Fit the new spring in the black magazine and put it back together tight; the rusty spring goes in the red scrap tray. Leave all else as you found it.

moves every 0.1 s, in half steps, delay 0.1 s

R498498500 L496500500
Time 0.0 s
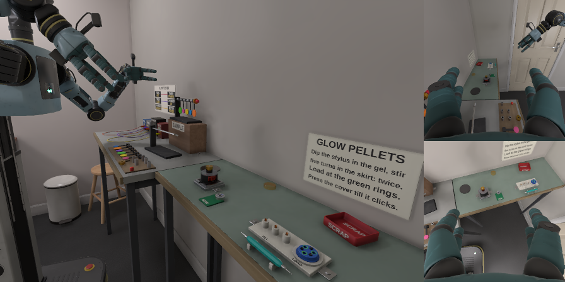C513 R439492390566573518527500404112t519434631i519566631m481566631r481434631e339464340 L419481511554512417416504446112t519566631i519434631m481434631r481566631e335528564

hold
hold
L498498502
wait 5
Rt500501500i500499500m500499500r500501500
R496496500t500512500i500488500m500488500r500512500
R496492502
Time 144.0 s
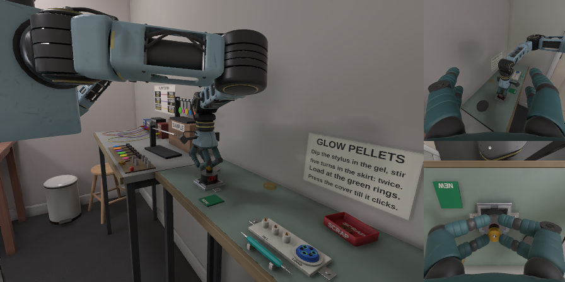C513 R496561424500600501445500584009t519487609i519512609m481514610r481485610e513486351 L445481467588512455454504411112t519566631i519434631m481434631r481566631e347528471

Rr500511494
Rt500494500i500507500m500497496r500505495
Rt500485503i500516503m500507500r500495500
Rt500475515i500528518m500524518r500478518
Rt500468521i500537521m500544523r500458524
Rt500461516i500537517m500547518r500446521
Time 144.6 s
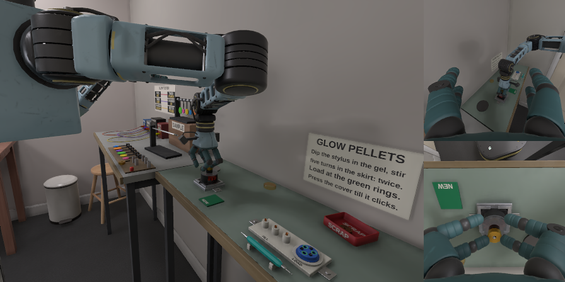C513 R496561424500600500446500584037t519473615i519526615m481520613r481484609e513486351 L446481467588512455454504411112t519566631i519434631m481434631r481566631e347528471

Ri500524507m500529506r500448515
Rt500485501i500516501m500515500r500448508
R508504499500500502500t500497500i500506500m500503499r500446502
R510508497500500502500t500507500i500497500m500495500r500447498
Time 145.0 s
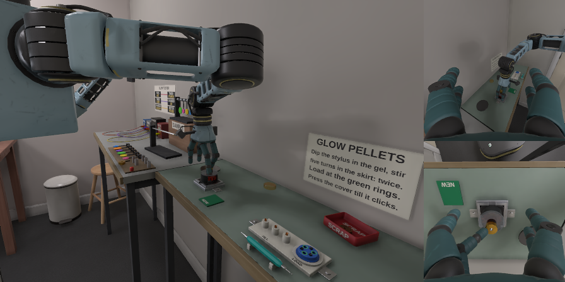C513 R495556425504600501446501584111t519435631i519562631m481563631r481481630e513484352 L444481467588512455454504411112t519566631i519434631m481434631r481566631e347528471

Rr500445492
R506508497m500495500r500479493
Rr500504499
Rt500499500i500502499m500502499r500510502
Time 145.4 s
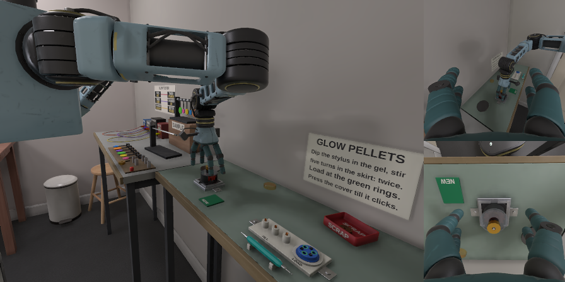C513 R498558425503600501446501584102t519442631i519559632m481559631r481428629e513485352 L447481467588513455454504411112t519566631i519434631m481434631r481566631e347528471

R494494497500496500500t500492501i500507500m500508500r500503502
R500492498500488500500t500492500i500507500
R505484495500472500500t500495500i500505500m500505500
R505470489500456498500
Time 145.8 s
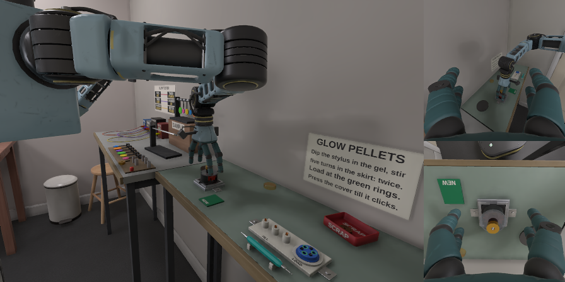C513 R497556425503600501442501581112t519434631i519565631m481565631r481434631e513484351 L445481467588512455454504411112t519566631i519434631m481434631r481566631e347528471

R505452472501438492500
R508436453504426482500
R510424437507420475500
R513416429508420469500
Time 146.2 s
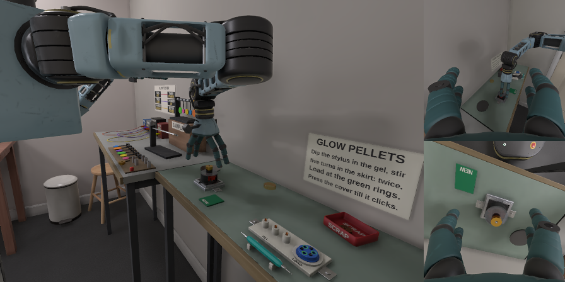C513 R498549421507600504419503558112t519434631i519566631m481566631r481433631e514481345 L446481467588512455454504411112t519566631i519434631m481434631r481566631e347528471

R512418431504424468500e491472406
R511428439502432470500
R508444453499448476500
R504462468498464482500
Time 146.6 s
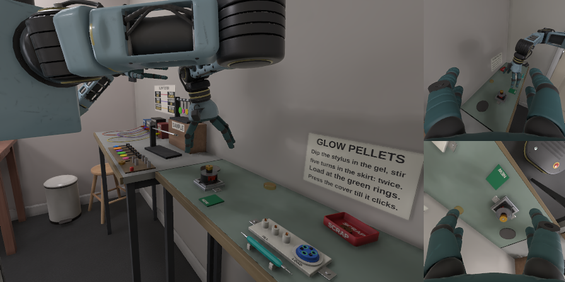C513 R501534409521597515403519514112t519434631i519566631m481566631r481433631e512476328 L446480466588512455454504411112t519566631i519434631m481434631r481566631e347528471

R502476482497480488500
hold
hold
hold
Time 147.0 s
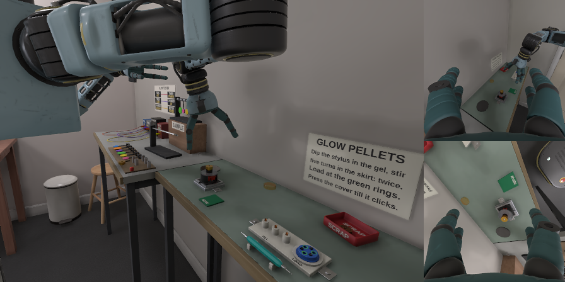C513 R501529405527595518404528497112t519434631i519566631m481566631r481433631e511476322 L446481467588512455454504411112t519566631i519434631m481434631r481566631e347528471

hold
hold
hold
hold
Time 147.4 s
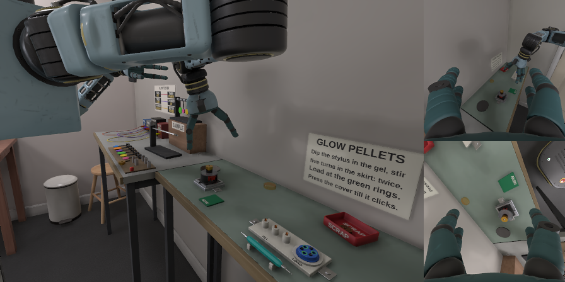C513 R501529405527595518404528497112t519434631i519566631m481566631r481433631e511476322 L446481467588512455454504411112t519566631i519434631m481434631r481566631e347528471

hold
hold
hold
hold
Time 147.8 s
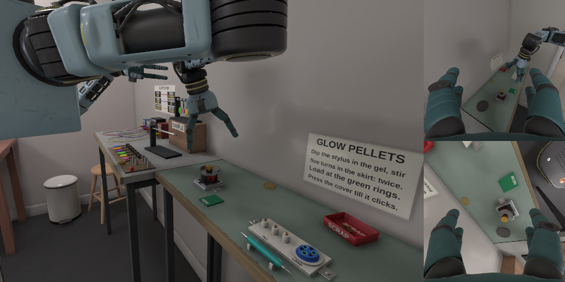C513 R501529405527595518404528498112t519434631i519566631m481566631r481433631e511476322 L446481467588512455454504411112t519566631i519434631m481434631r481566631e347528471

done
